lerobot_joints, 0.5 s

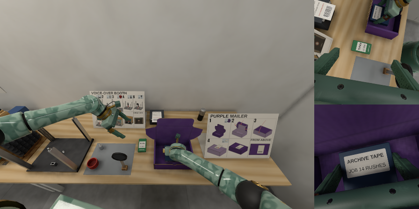R joints 39 6 -78 63 30 -62 -103, 473 -5 22, 47 10 -88, 21 -98 0, 102. L joints 52 66 -67 99 117 -65 -37, 439 277 238, 14 -54 -83, -97 -25 -1, 110. Torso joints 486. Base. Camera 109 18 732, 74 16 -66, 22 -98 0
{"right_j1.pos": 38.5, "right_j2.pos": 6.0, "right_j3.pos": -77.5, "right_j4.pos": 62.6, "right_j5.pos": 30.0, "right_j6.pos": -62.4, "right_j7.pos": -103.3, "right_grip.pos": 92, "left_j1.pos": 51.7, "left_j2.pos": 65.6, "left_j3.pos": -67.2, "left_j4.pos": 99.2, "left_j5.pos": 117.2, "left_j6.pos": -64.9, "left_j7.pos": -37.1, "left_grip.pos": 100, "t1.pos": 486.4, "forward.pos": 0.0, "left.pos": 0.0, "turn_left.pos": 0.0}

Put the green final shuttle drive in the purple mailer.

{"right_j1.pos": 37.7, "right_j2.pos": 11.7, "right_j3.pos": -74.7, "right_j4.pos": 79.2, "right_j5.pos": 34.5, "right_j6.pos": -75.9, "right_j7.pos": -98.8, "right_grip.pos": 100, "left_j1.pos": 45.2, "left_j2.pos": 55.7, "left_j3.pos": -67.7, "left_j4.pos": 86.0, "left_j5.pos": 112.9, "left_j6.pos": -58.9, "left_j7.pos": -46.6, "left_grip.pos": 100, "t1.pos": 486.4, "forward.pos": 0.0, "left.pos": 0.0, "turn_left.pos": 0.0}
